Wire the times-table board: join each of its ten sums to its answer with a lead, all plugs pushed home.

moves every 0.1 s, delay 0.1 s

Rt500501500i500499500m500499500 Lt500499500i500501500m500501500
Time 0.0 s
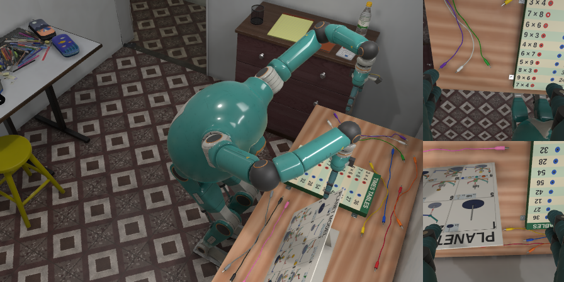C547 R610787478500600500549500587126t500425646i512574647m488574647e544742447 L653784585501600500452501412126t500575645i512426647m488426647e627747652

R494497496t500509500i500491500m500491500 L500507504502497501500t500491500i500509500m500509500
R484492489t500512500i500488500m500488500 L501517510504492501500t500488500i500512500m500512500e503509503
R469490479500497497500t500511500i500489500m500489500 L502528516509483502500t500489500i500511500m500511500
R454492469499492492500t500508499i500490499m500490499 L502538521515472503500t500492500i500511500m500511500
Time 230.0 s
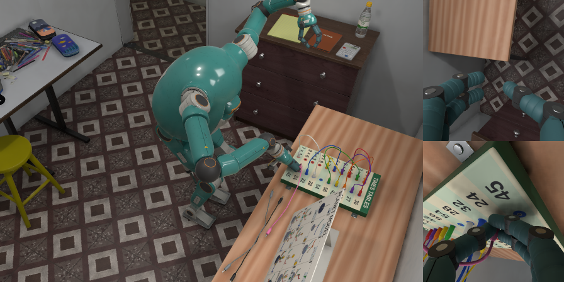C547 R597846541565576503463527589000t500495643i512502644m488511647e501791494 L625780680530586460420546538022t500520645i512481646m488481647e572774752

R498511499t500515493i500491496m500483493
Rt500517491i500490495m500481492
R498511498t500519489i500489493m500480490
hold
R498510498t500514493i500492496m500484494
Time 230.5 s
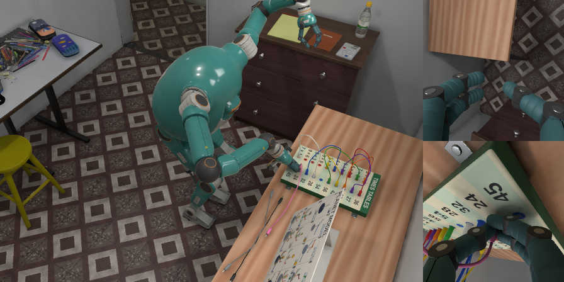C547 R597847541565576503463527589000t500495643i512500643m488510647e501792494 L625780680530586460420546538022t500520645i512481646m488481647e572774752

R499505499500500502500t500505498i500498499m500495498
R500500500500500500500t500499500i500501500m500501500
R500500500t500498500i500503500m500502500
R500500500t500497500i500503500m500503500
R499500500t500496500i500504500m500503499
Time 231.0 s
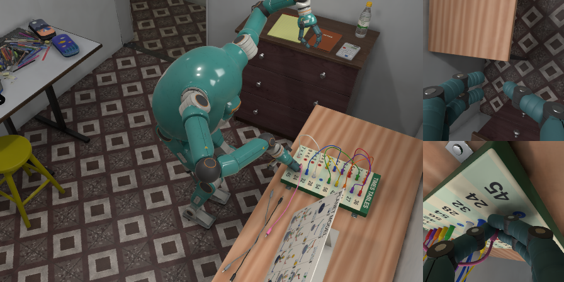C547 R597846541565576503463527589000t500494643i512502644m488512647e501792494 L626780680530587460419545538022t500520645i512481646m488481647e572774752

R498499501t500490501i500514501m500508499
R495495500t500490502i500514502m500506500
R492492500t500492502i500512502m500504500
R490489500t500495501
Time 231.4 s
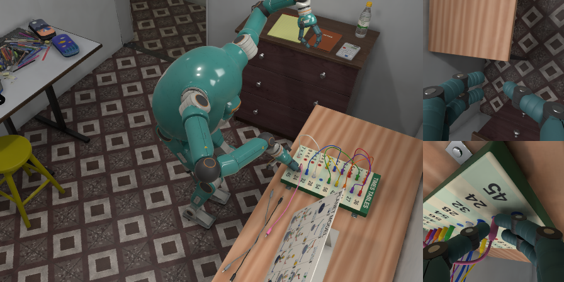C547 R596845541565576503463527589013t500485644i512512645m488518646e500791494 L626780680530587460419545538022t500520645i512481646m488481647e572774752

R489487499t500494501i500506501m500503500
R489486499t500487500i500513501m500511500
R489486499t500480500i500521501m500519500
R490488500t500475500i500526500m500525500
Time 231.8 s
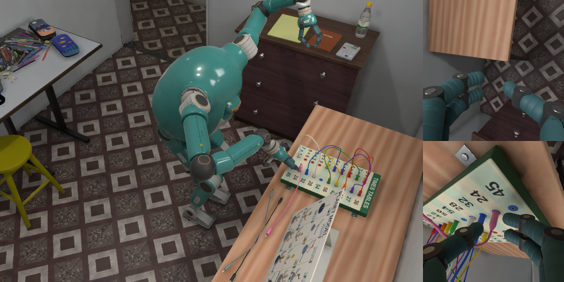C547 R591840541565576503463527589028t500477646i512521646m488522647e496786493 L625780680530586460420546538022t500520645i512481646m488481647e572774752

R492491500t500480500i500520500m500520500
R494493499t500488500
R495493499
R496494500i500502500
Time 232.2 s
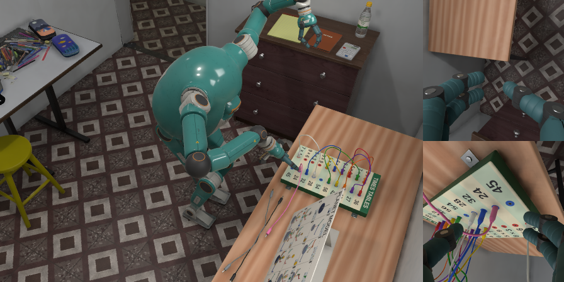C547 R587836541565576503463527589077t500452646i512546647m488546647e492783493 L625780680530587460420545538022t500520645i512481646m488481647e572774752

R496496500
R496496499
R497496499
R498497500
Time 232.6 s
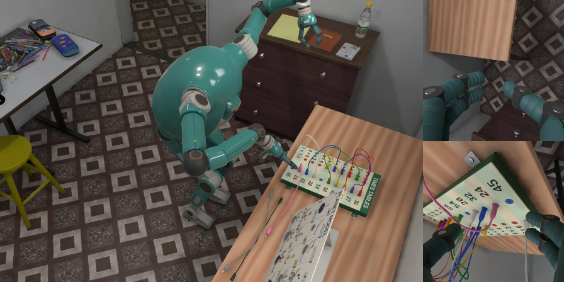C547 R586833541565576503463527589080t500451646i512547647m488548647e490781493 L625780680530587460419545538022t500520645i512481646m488481647e572774752

R498498500
R498498500
R497497500
R495494500
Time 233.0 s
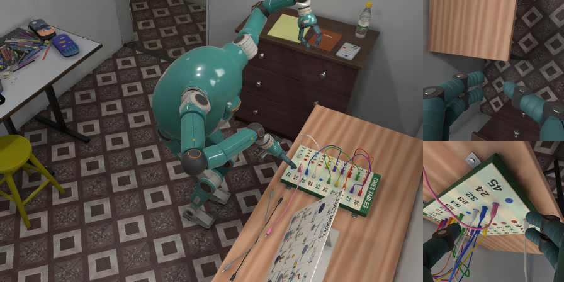C547 R585832541565576503463527589080t500451646i512547647m488548647e489780493 L625780680530587460419545538022t500520645i512481646m488481647e572774752

R493491500
R490488499
R487485499
R485482500
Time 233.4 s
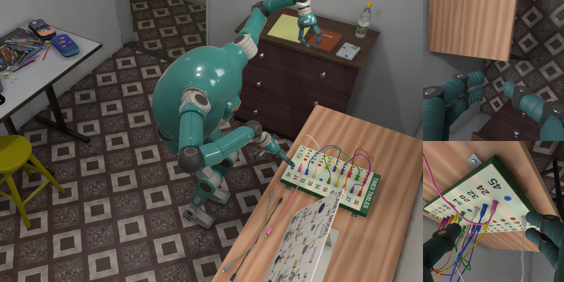C547 R581828541565576503463527589080t500451646i512547647m488548647e485777493 L626780680530587460419545538022t500520645i512481646m488481647e572774752

R486482499e482490503
R489486499e487505501
R492491499e491517498
R493492499e494520498
